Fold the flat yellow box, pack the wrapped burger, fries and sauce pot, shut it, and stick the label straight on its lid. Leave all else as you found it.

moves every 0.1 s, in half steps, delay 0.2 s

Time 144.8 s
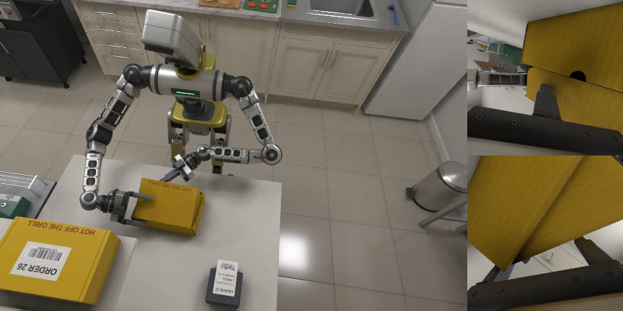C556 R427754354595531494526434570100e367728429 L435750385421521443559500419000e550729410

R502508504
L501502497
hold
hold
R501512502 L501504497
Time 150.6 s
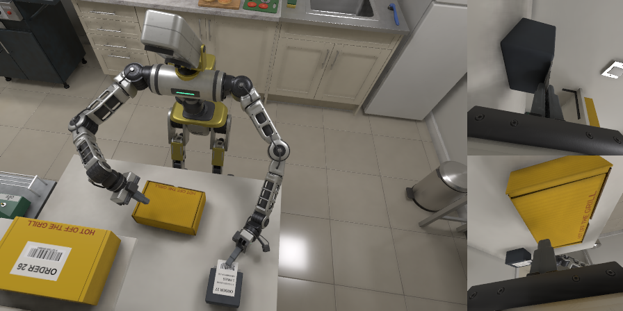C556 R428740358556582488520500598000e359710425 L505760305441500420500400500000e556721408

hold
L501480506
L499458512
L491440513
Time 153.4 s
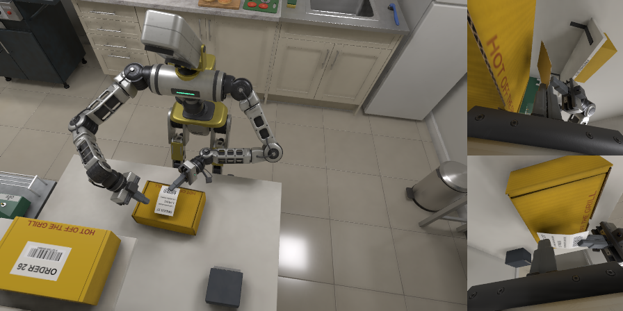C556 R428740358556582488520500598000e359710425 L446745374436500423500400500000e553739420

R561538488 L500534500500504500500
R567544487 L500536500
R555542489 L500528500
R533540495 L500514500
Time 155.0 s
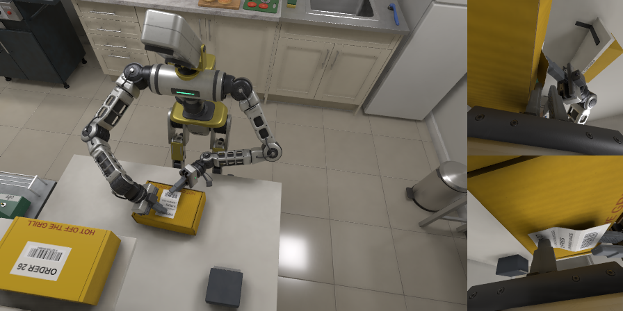C556 R443756355556582488520501598000e370717420 L446752374435500424500400500014e553741422

R498502501 L545498531500500500500
R498490501 L568492529e563466529
R502484517 L589488512e578446531
R511486548e472496516 L603486496e583432537
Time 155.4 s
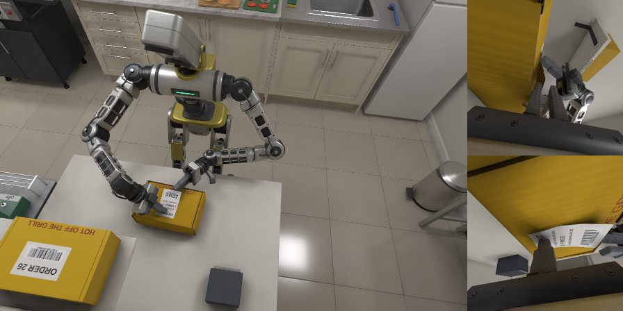C556 R443756355556582488520501598000e370717420 L451752378435500424500400500014e558740426

R511504555e472502520 L611486485500500500508e579422543
R505524533 L614484482e571414545
R501526511 L613482480498500501540e561412546
R501514502 L610482479498500501540
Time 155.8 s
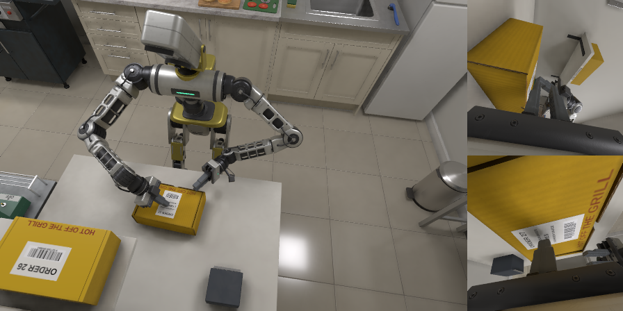C556 R444754363556582488520501598000e365717423 L473749378435501424499400500022e576725434

R502506504 L585486482501500502528
R501492506 L540494491
R505486524
R510488551
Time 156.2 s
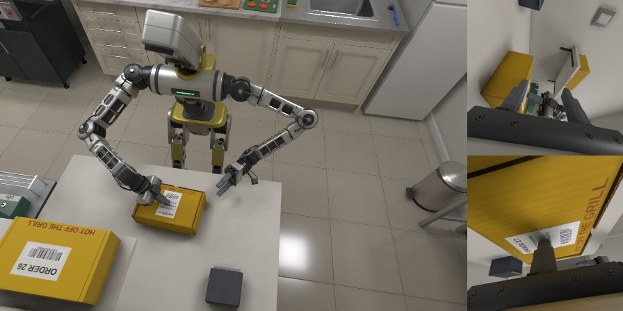C556 R444756364556582487521501598000e365718424 L495746374435500424499400501062e587707443

R509504554
R504518527
R503520505
hold
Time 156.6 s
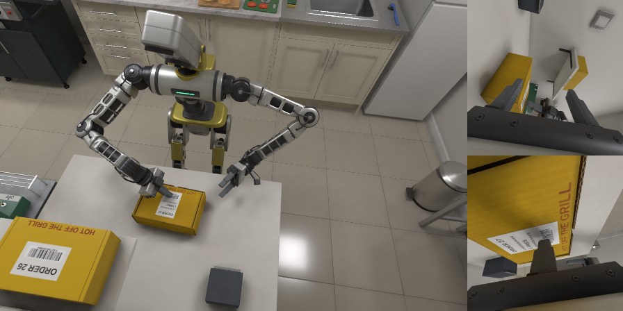C556 R446755373556582488520501598000e361718427 L497745373435500424500400500080e587707443

R500508500
hold
hold
R494464501
R481426503
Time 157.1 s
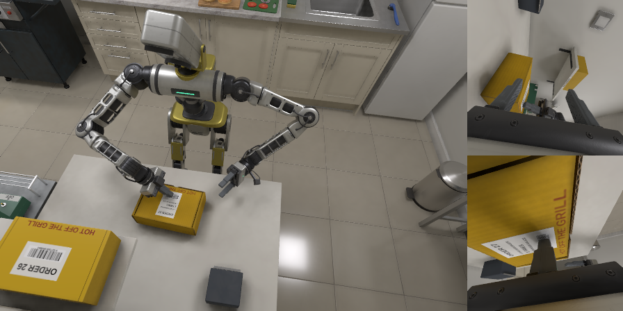C556 R446757374556582488520501598000e361719428 L497745373435500424500400500080e587707443

R450428507 L500498500
R419456511500500500527
R401474511
R398482515502500499540e444476559
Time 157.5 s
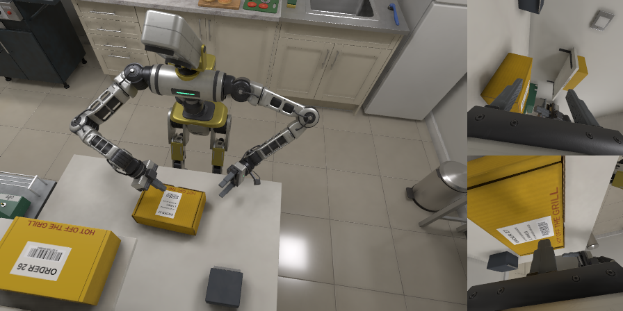C556 R438744375556582488521501598000e357714429 L497745373435500424500400500080e587707443

R398484515502500499526e448474562
R397484513500498500540
R397486513
R404488514
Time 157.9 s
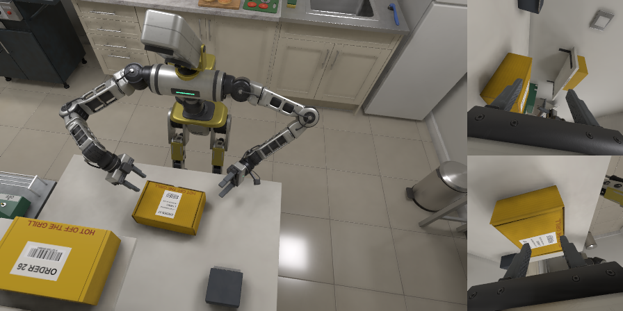C556 R416740379556582488521500598068e345709442 L497745373435500424500400500080e587706443

R442492509
hold
hold
hold
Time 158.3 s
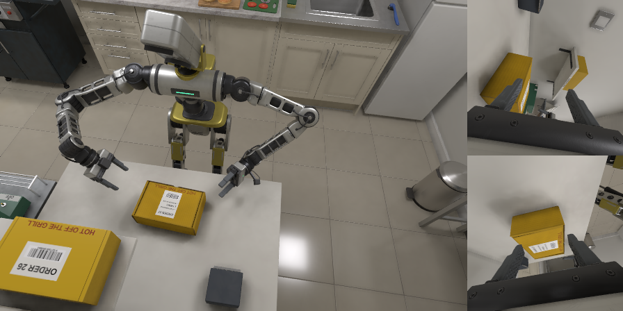C556 R399737381556582488520500598080e339706452 L497745373435500424500400500080e587707443

R500500500
hold
hold
hold
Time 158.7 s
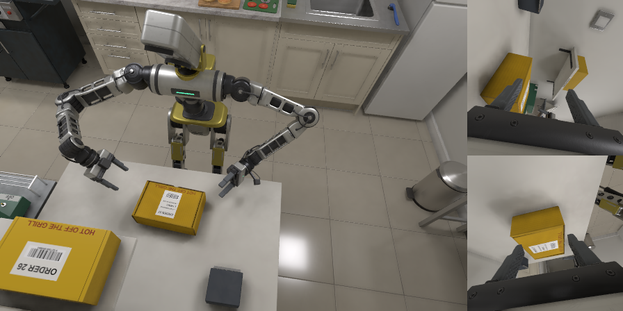C556 R399738381556582488520500598080e339706452 L497745373435500424500400500080e587707443

hold
hold
hold
hold
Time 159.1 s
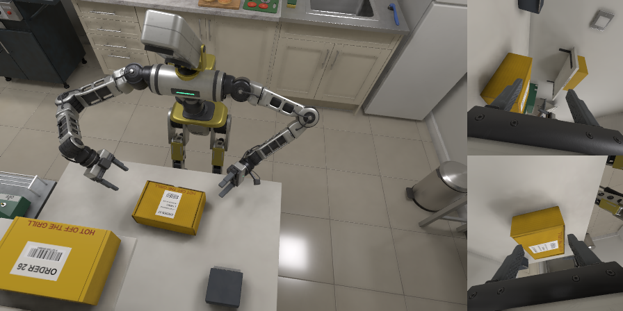C556 R399738381556582488520500598080e339706452 L497745373435500424500400500080e587707443

done
